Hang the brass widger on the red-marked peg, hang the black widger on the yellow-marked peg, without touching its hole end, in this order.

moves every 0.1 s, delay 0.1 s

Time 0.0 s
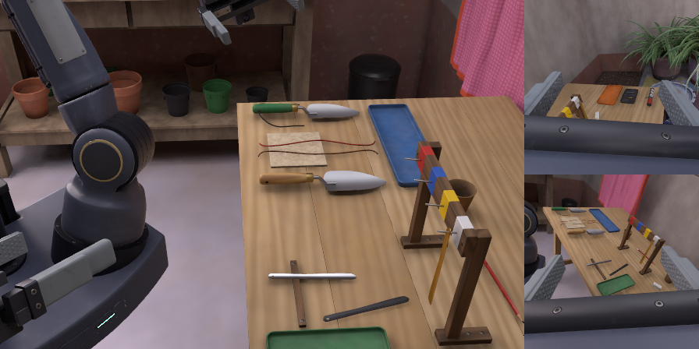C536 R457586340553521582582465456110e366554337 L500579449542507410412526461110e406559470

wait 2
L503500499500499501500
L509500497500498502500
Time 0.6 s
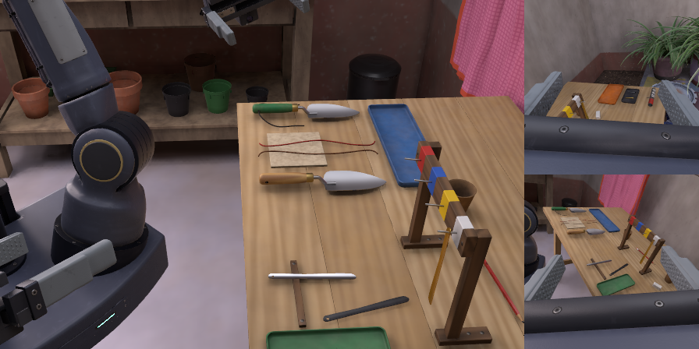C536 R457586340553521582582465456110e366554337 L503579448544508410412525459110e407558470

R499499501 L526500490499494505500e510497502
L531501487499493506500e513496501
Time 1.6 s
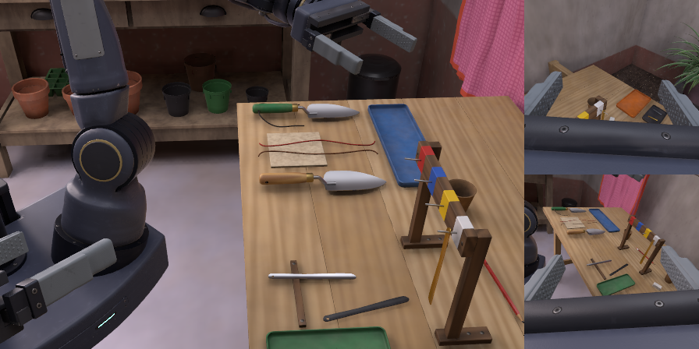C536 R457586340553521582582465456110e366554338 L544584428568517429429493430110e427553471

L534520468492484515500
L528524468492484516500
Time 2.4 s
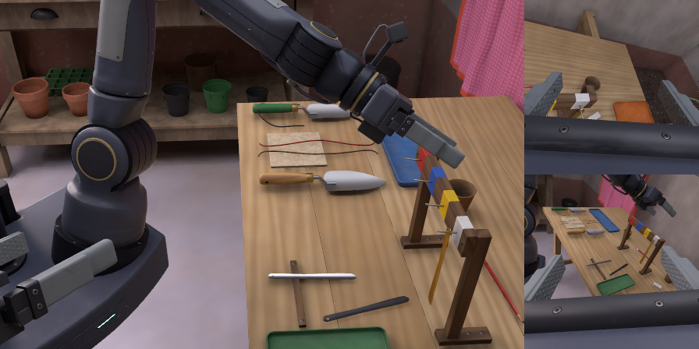C536 R457586340553521582582465456110e366554338 L563608404582543461480458412110e454552468

L492525494511491507500e522505495
L489523497513492506500
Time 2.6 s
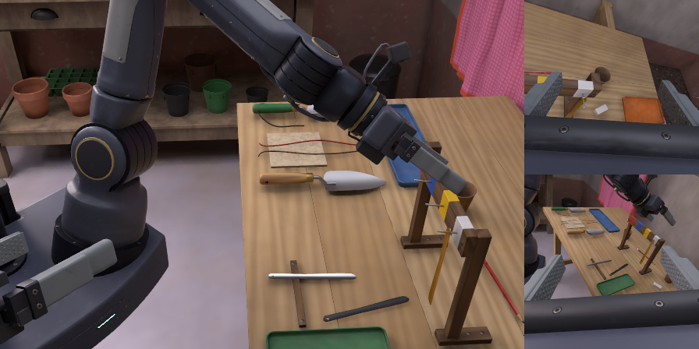C536 R457586340553521582583465456110e366554338 L562614401581551471490462408110e459553466

L488522501515492506500
L486517500514495506500e519506498
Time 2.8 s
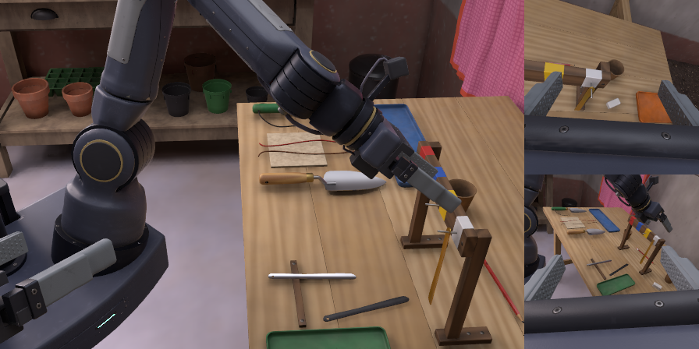C536 R457586340553521582582465456110e366554338 L560619401580557481498472404110e463554466

L485513502512496506500e517506500
L486511504510496505500e515506500
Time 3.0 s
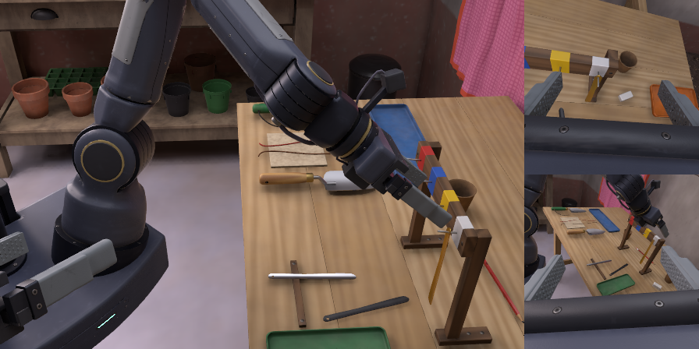C536 R457586340553521582583465456110e366554338 L557623401578562490502482402110e467555465

L487508503509497504500e513505499
L488506504508497504500e511505499
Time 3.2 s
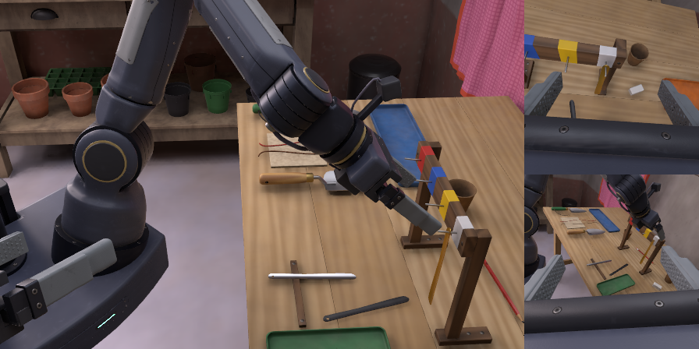C536 R457586340553521582583465456110e366554338 L554625402576565497505489401110e470557465

L490504504507498504500e509504499
L491503503505498503500e508504499
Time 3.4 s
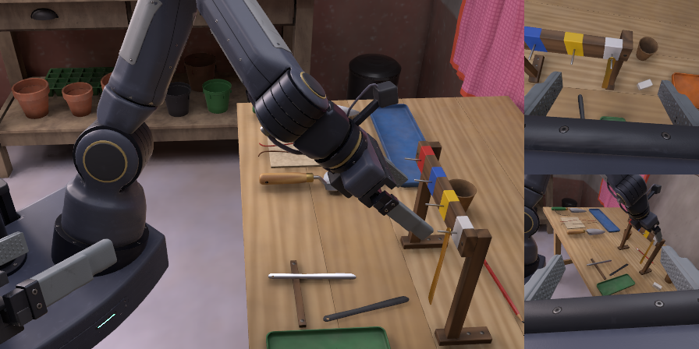C536 R457586340553521582583465456110e366554338 L552626402573568502507495400110e473558465

L494501502504499502500e506503500
L496500502e504502500
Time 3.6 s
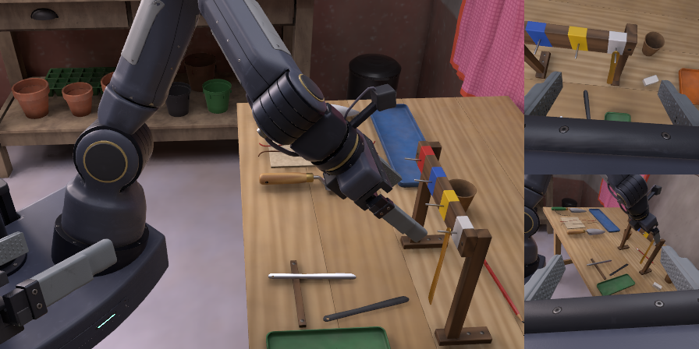C536 R457586340553521582583465456110e366554338 L550627403572569505509499400110e474558465

Le502501500
L499500501
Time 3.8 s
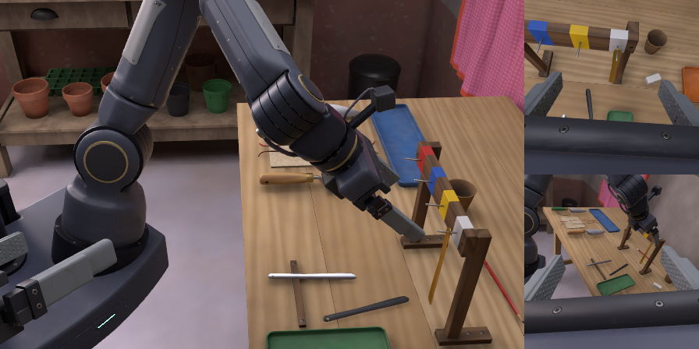C536 R457586340553521582583465456110e366554338 L549627403572570506509500400110e475559465

hold
hold
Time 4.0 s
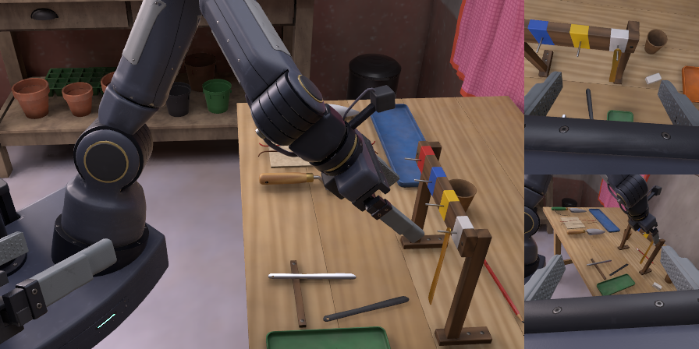C536 R457586340553521582583465456110e366554338 L549627403572570506509500400110e475559465

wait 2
L498498501
hold
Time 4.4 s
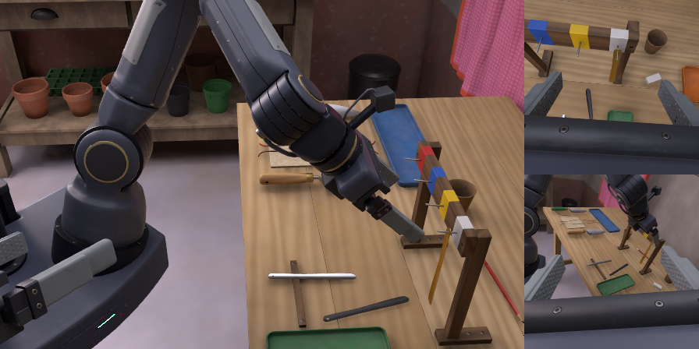C536 R457586340553521582583465456110e366554338 L550627403572570506509500400110e475559465

hold
hold
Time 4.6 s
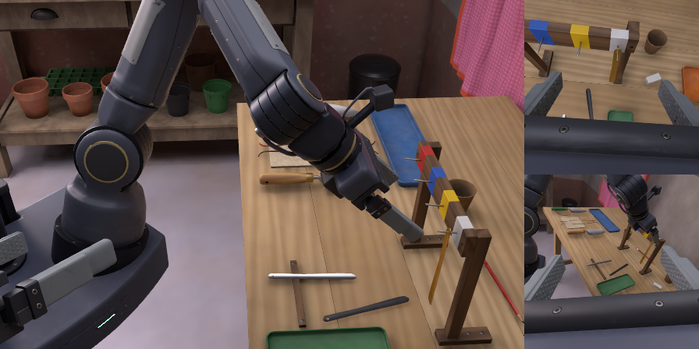C536 R457586340553521582583465456110e366554338 L549627403572570506509500400110e475559465

L502506500500500501460
L506513500500500501460
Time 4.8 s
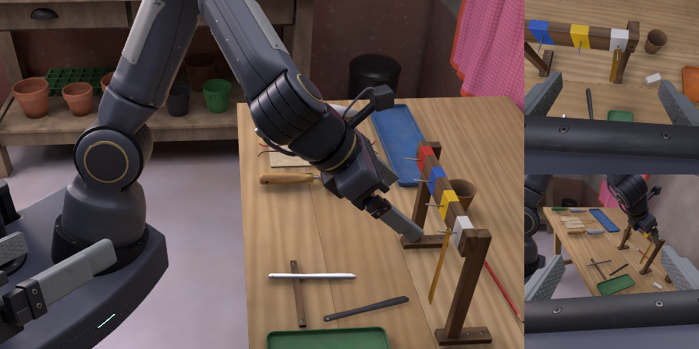C536 R457586340553521582583465456110e366554338 L549627403571570506509500400110e475559465

L511524500500500502460
L514533499500501504460
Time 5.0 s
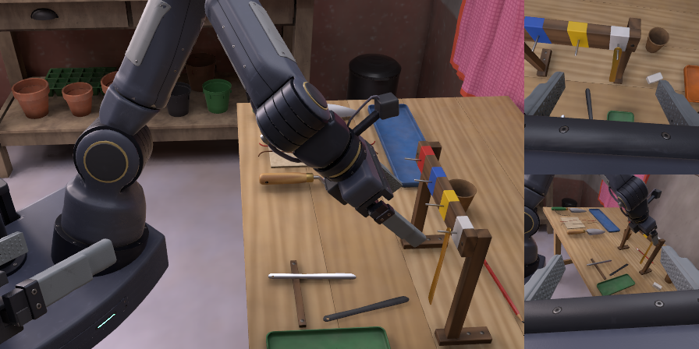C536 R457586340553521582583465456110e366554338 L551631403571571506509500400097e477560465

L517538498500501505460
L517540498499501504460
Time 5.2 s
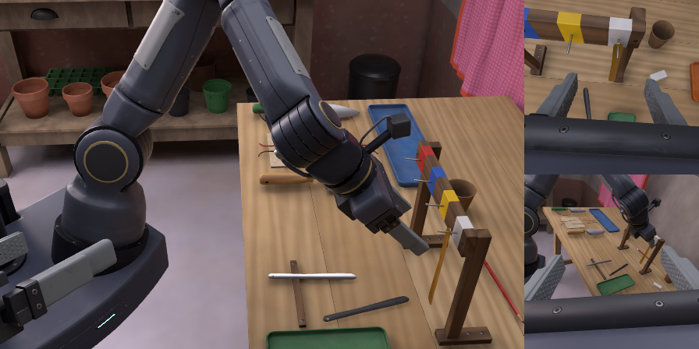C536 R457586340553521582582465456110e366554338 L555639403568573506508500400069e483563464

L516535499499501503469
L514528500500501503500
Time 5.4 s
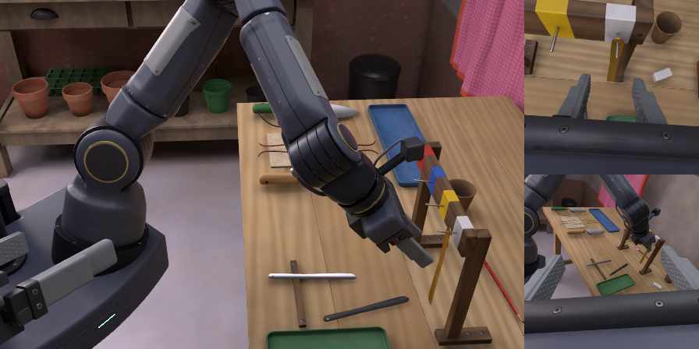C536 R457586340553521582582465456110e366554338 L559648402566575505507500400040e490567463

L514520500
L513514501
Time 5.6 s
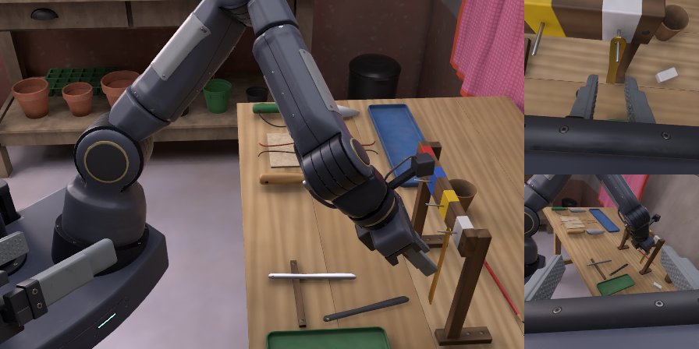C536 R457586340553521582582465456110e365554338 L562654402564577505507500400030e494571462

L509508501
L505504501
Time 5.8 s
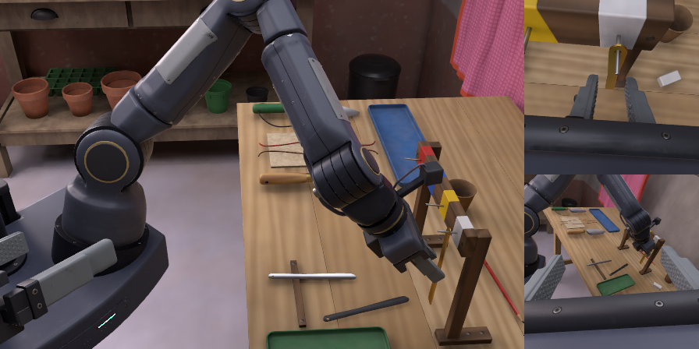C536 R457586340553521582583465456110e365554338 L565657402564577505507500400030e497573462

L502501500
L500500500
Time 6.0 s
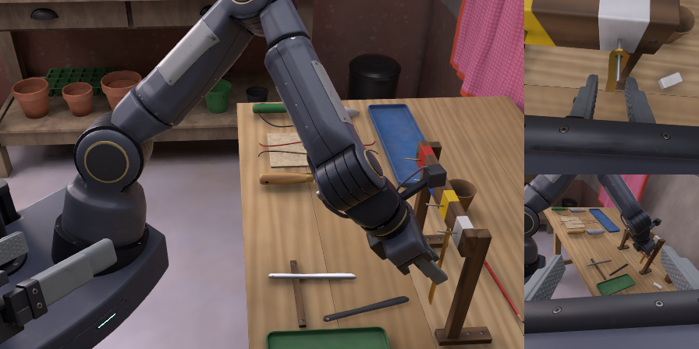C536 R457586340553521582583465456110e365554338 L566657402564577505507500400030e498574461

hold
L499499501500500500470
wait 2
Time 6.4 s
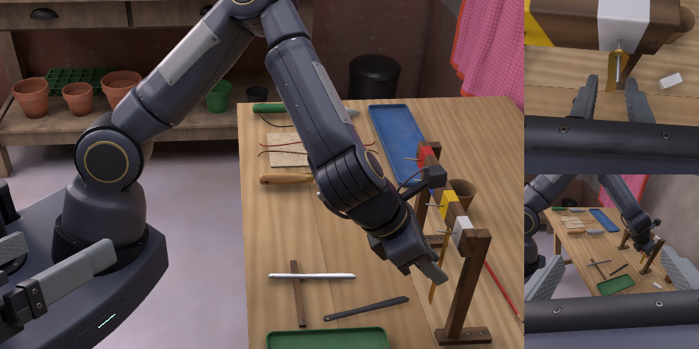C536 R457586340553521582583465456110e365554338 L566658402564577505507500400030e498575461

L499499500
hold
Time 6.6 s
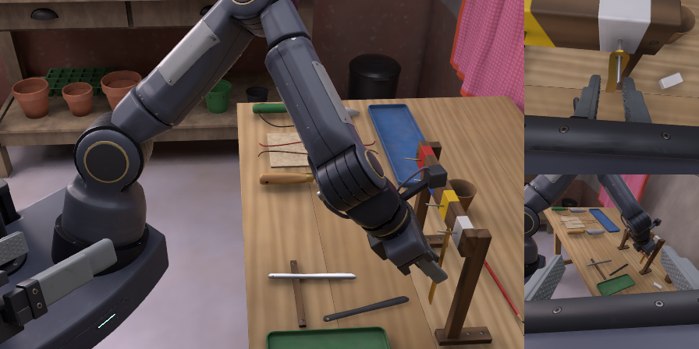C536 R457586340553521582583465456110e365554338 L566658402564577505507500400018e498575461

hold
hold
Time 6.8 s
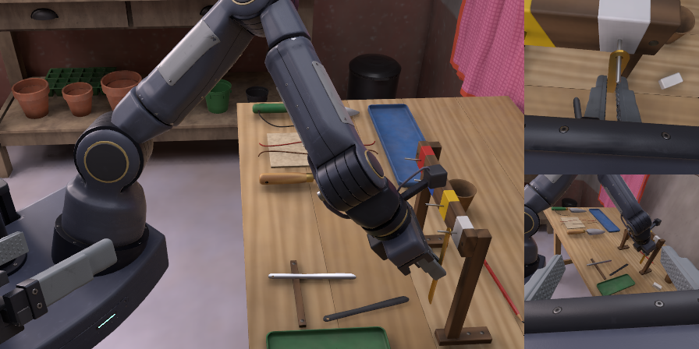C536 R457586340553521582583465456110e366554338 L566658402564577505507500400010e498575461

hold
L495498500
L491498500
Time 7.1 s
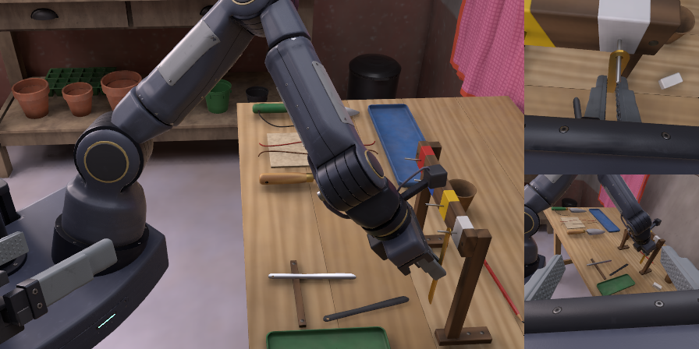C536 R457586340553521582583465456110e366554338 L566658402564577505507500400010e498575461

L487497500
L485496501
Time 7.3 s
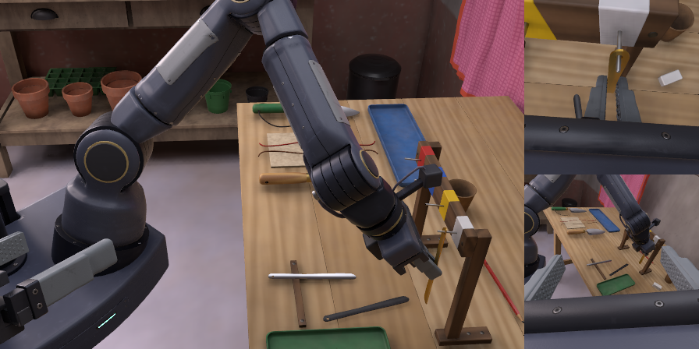C536 R457586340553521582583465456110e366554338 L564657402564577504507500400010e497574461

L482496505
L480496513e487491509
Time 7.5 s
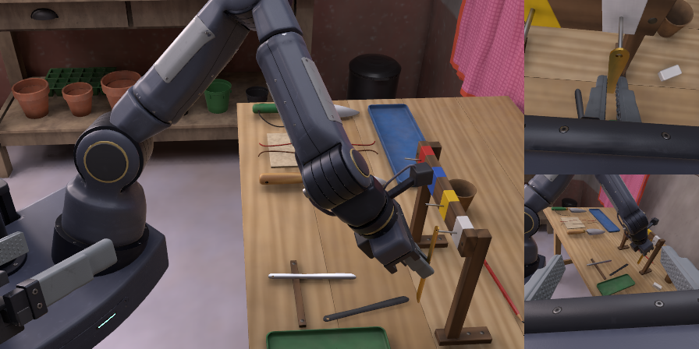C536 R457586340553521582583465456110e366554338 L561656402564577504507500400010e496572462

L485497528
L492498543
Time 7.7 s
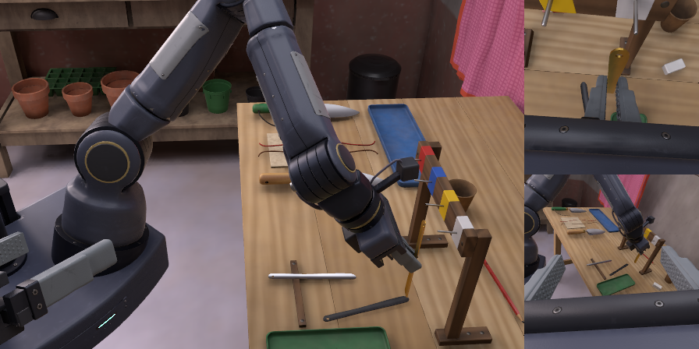C536 R457586340553521582583465456110e366554338 L556656406564576504507500400010e493570463

L495499550
L495499552
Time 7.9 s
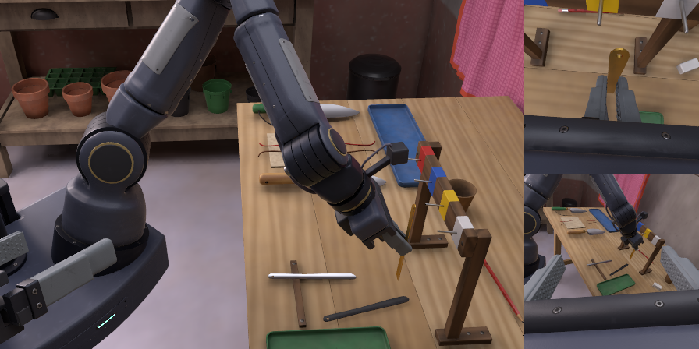C536 R457586340553521582583465456110e366554338 L555656416564577504507500400010e487566467

L496499550
L496499550
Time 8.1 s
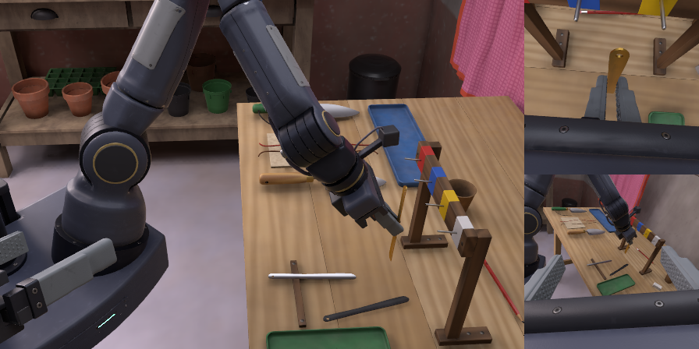C536 R457586340553521582583465456110e366554338 L554656427564577504507500400010e479562470

L496499546
L497499539
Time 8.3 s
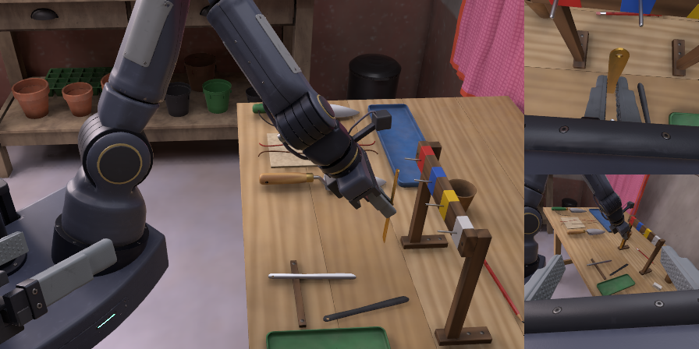C536 R457586340553521582583465456110e366554338 L553656438564577504507500400010e471559471

L504500525
L511501512
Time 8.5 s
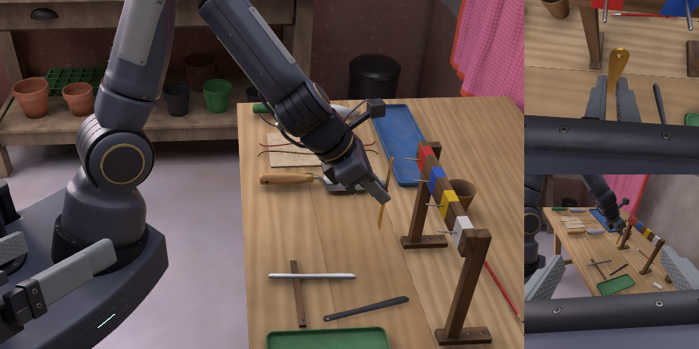C536 R457586340553521582583465456110e366554338 L553656445564577504507500400010e466556470

L511502505
L508501502
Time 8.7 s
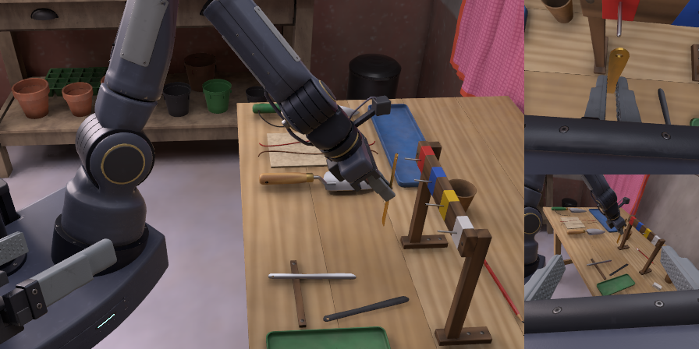C536 R457586340553521582583465456110e366554337 L556656447564577504507500400010e467557471

hold
hold
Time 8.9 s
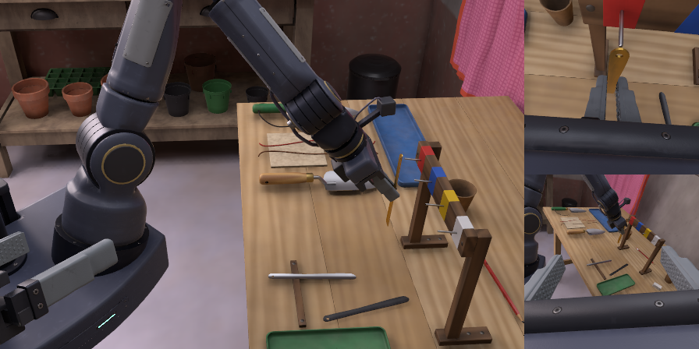C536 R457586340553521582583465456110e366554337 L557657447564577504507500400010e469558471

hold
L501499500
L503499500
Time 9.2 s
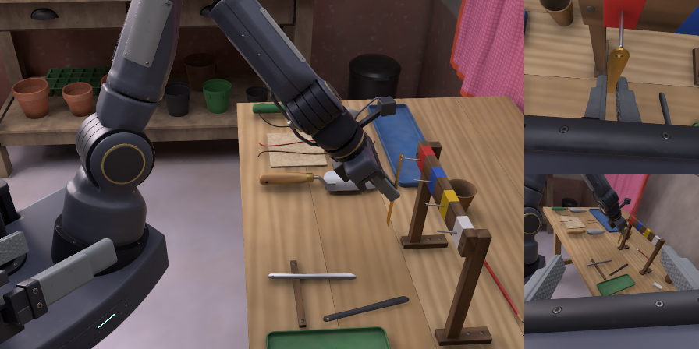C536 R457586340553521582583465456110e366554338 L557656447564577505507500400010e469558471

L505500500
L505500500
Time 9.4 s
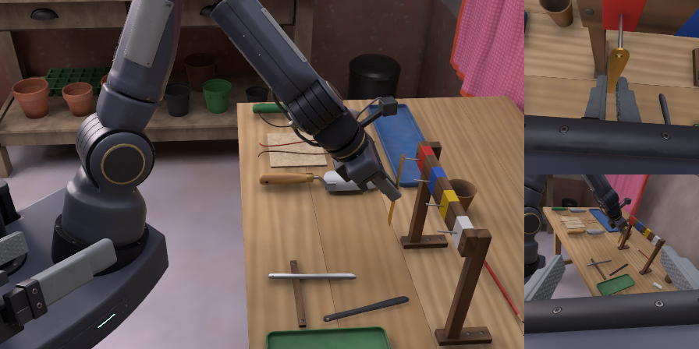C536 R457586340553521582583465456110e366554338 L558656447564577505507500400010e469558472

L507501501
L509501501
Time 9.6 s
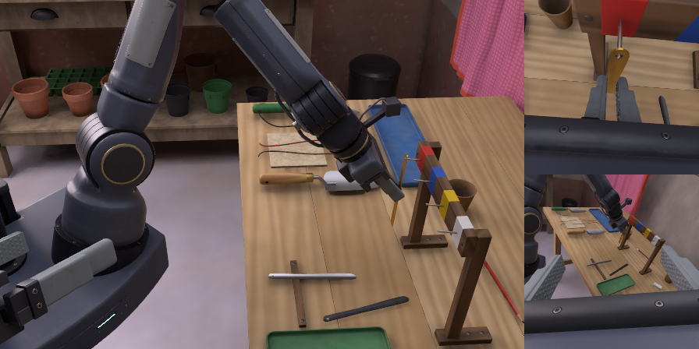C536 R457586340553521582583465456110e366554338 L559657447564577505507500400010e471559472

L508501501
L506501500
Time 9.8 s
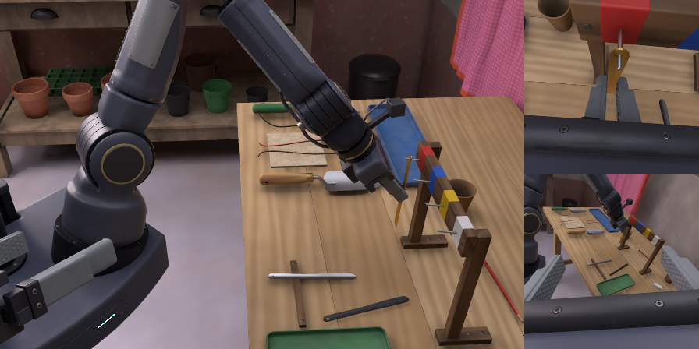C536 R457586340553521582583465456110e366554338 L561657447564577504507500400010e472560473

L503500500
hold
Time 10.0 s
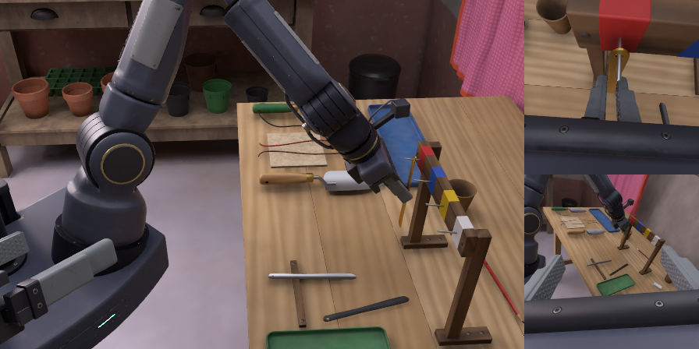C536 R457586340553521582583465456110e366554338 L563658447564577504507500400010e474561473

hold
L499499500500500500520
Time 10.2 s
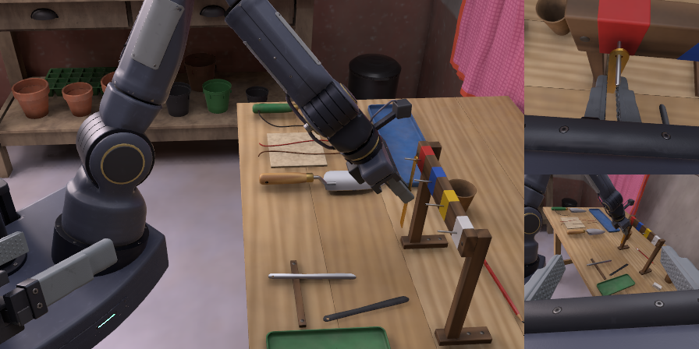C536 R457586340553521582583465456110e366554338 L563658447564577504507500400010e474561473

hold
hold
hold
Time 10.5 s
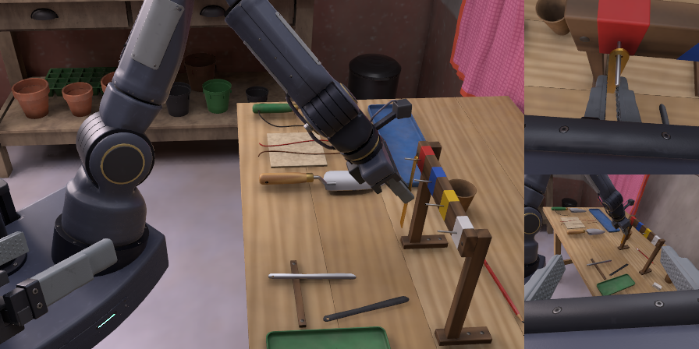C536 R457586340553521582583465456110e366554338 L563658447564577505507500400010e474561473

L499499501
hold
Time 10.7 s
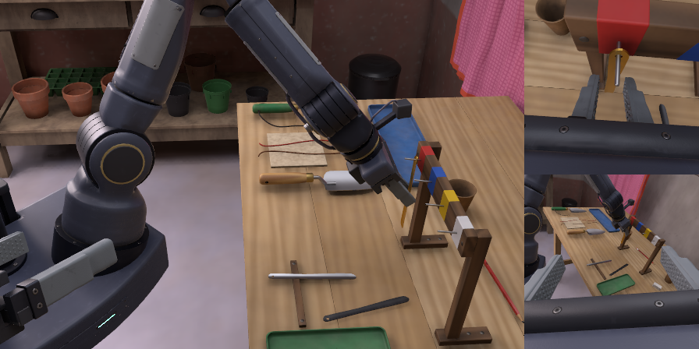C536 R457586340553521582583465456110e366554338 L563658447564577504507500400030e474561473

hold
hold
L491498500502502500500
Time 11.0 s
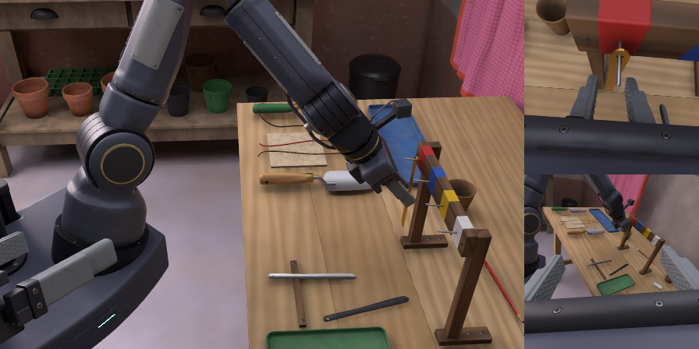C536 R457586340553521582583465456110e366554338 L563658447564577505507500400030e474561473

L482498499505505501500
L472498496511510502500
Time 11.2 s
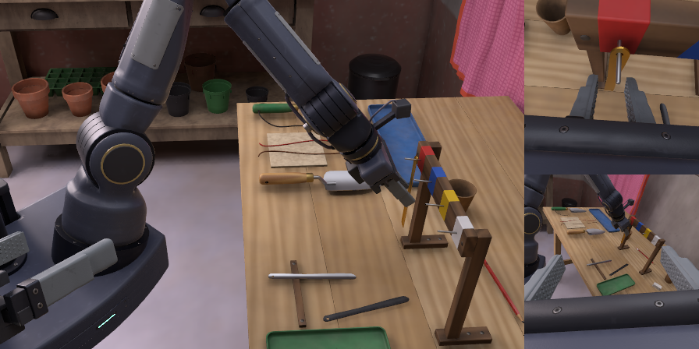C536 R457586340553521582583465456110e366554338 L562658447564577505506501400030e473560473

L467500493517515504500
L473503488522521506500
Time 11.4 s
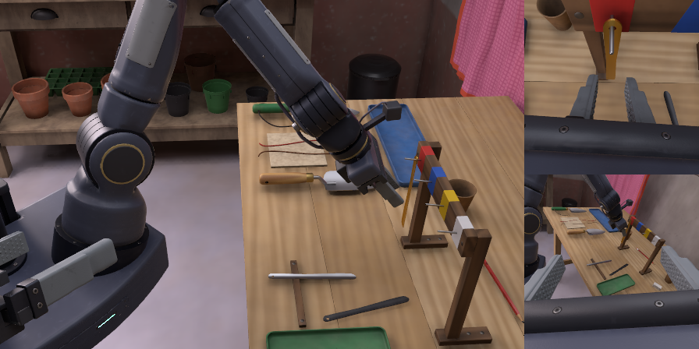C536 R457586340553521582583465456110e366554338 L557657446563577506499509400030e470558471

L482506485525524507500
L487507483527525507500
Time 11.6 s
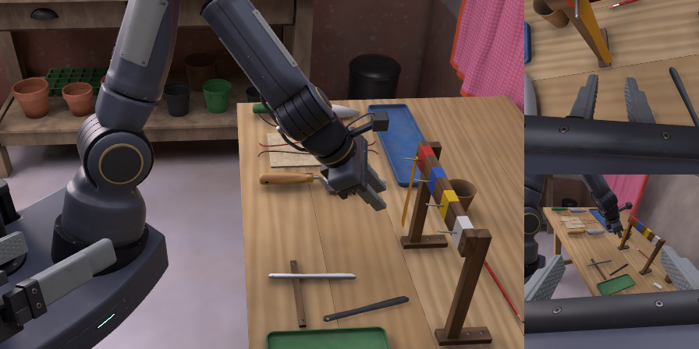C536 R457586340553521582583465456110e366554338 L550658444561579509483524405030e468557470

L490507483527525507500e522511502
L491507483526525507500e525513501
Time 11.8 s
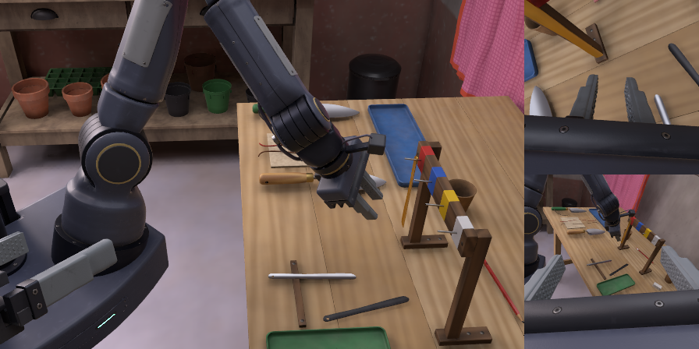C536 R457586340553521582583465456110e366554337 L548659440558580514464541417030e472559470

L491508483526526507500
L491508482526526507500
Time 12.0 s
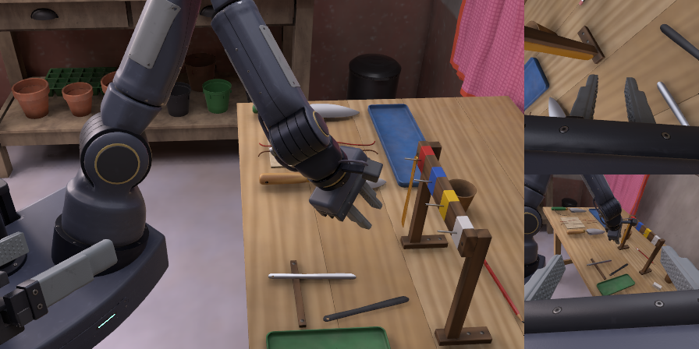C536 R457586340553521582583465456110e366554338 L546661436557580519447553434030e477561471

L492508483525526506500
L493509483525526506500
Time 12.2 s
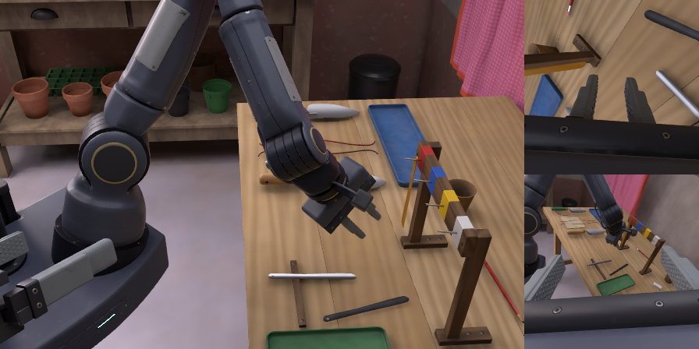C536 R457586340553521582583465456110e366554338 L544663432556579524432561458030e483564469

L492510483526527506500
L492511483525528506500
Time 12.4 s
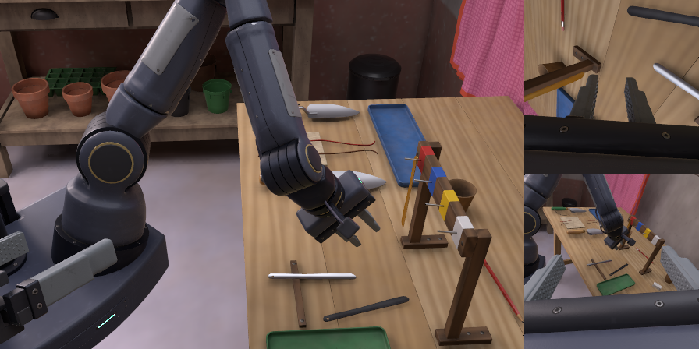C536 R457586340553521582582465456110e366554338 L543665428558577527424562484030e488567467

L493511484524527506500
L493511484524527506500e521516484
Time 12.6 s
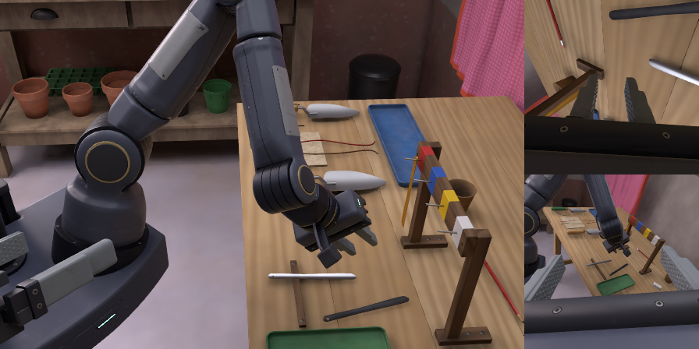C536 R457586340553521582583465456110e366554338 L542668425560575529420559513030e493570463

L493512483523528506500
L493513483524529506500
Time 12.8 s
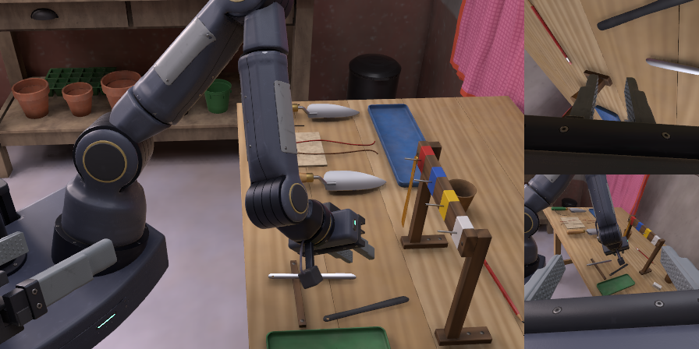C536 R457586340553521582582465456110e366554338 L541670421562573530423550539030e497573460

L494512483523528506500
L493513483523528506500
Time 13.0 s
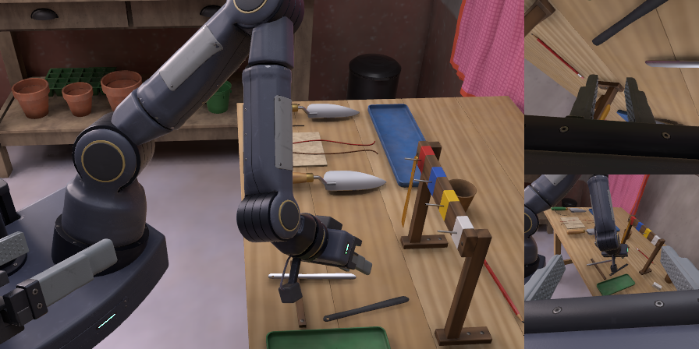C536 R457586340553521582583465456110e365554338 L539673417565571529431537562030e501576456

L494513484522526506500
L495512487519522505500
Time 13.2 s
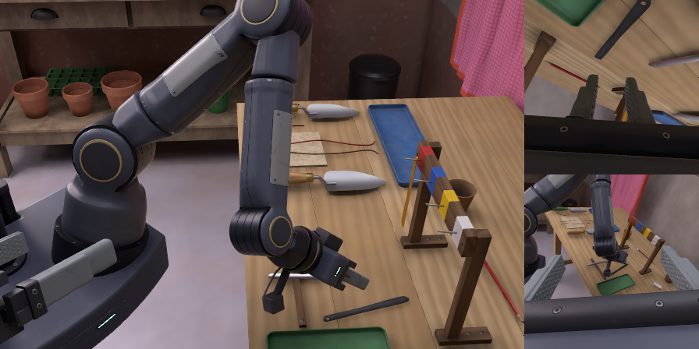C536 R457586340553521582583465456110e365554338 L538676413567569527445522581030e504579451

L496511490514516503500e509511488
L498511495507509502500
